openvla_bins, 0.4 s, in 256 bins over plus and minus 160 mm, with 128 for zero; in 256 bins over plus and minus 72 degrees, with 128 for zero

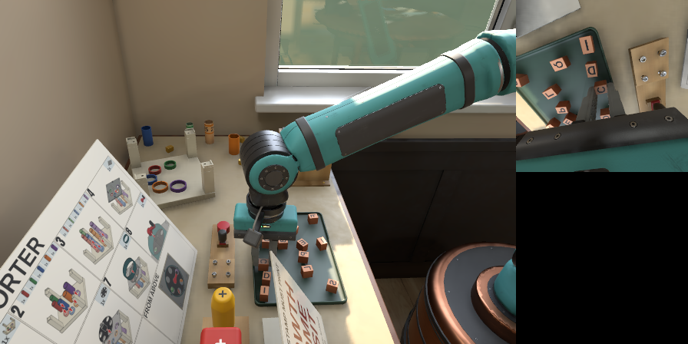R 11 170 721, -2 83 56, -100 -4 2, 19. Camera 572, 3 -83 -56

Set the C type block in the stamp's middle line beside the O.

140 78 138 128 127 127 0
